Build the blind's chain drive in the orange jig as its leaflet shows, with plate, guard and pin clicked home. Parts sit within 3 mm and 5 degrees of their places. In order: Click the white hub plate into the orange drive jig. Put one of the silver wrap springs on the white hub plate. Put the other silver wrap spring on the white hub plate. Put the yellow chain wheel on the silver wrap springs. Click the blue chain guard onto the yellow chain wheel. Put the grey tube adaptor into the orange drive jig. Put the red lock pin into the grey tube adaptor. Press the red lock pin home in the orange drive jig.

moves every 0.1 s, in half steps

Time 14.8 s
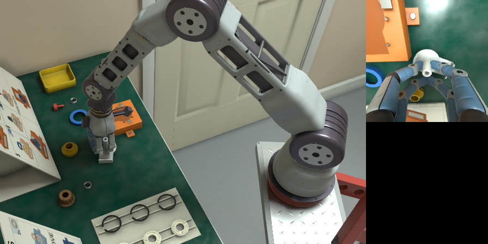C550 R457781460491600496543500410010t518487646i518513646m482505643r482494643e518644446

R501466502500502500500
R500446503
R499426506500506500500
R502414512500512500500
R506410523500526500500
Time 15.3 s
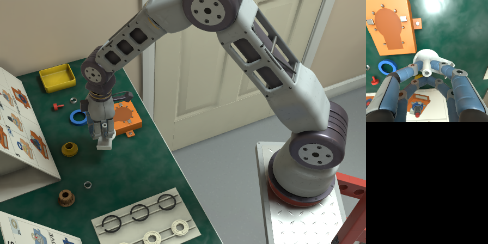C550 R458764461491600497537500407010t518487646i518513646m482505643r482494643e526636444

R510416535500538500500
R515436552500554500500
R519460562500568500500
R523494571499576498500
R526520574500580500500
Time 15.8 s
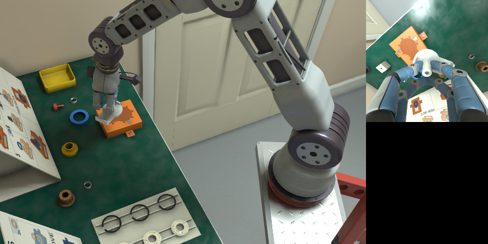C550 R462754477490600501482499402010t518487646i518513646m482505643r482494643e535630447

R526546574502578499500
R525558567502574499500
R522564554500560500500
R518558539500544500500
R510546523500526500500
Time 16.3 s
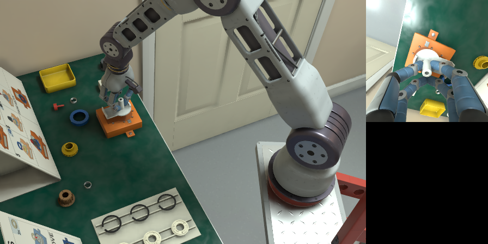C550 R468768491493600506434500425010t518487646i518513646m482505643r482494643e530637457

R503532510
R501518502
R500512500502500499500
hold
hold
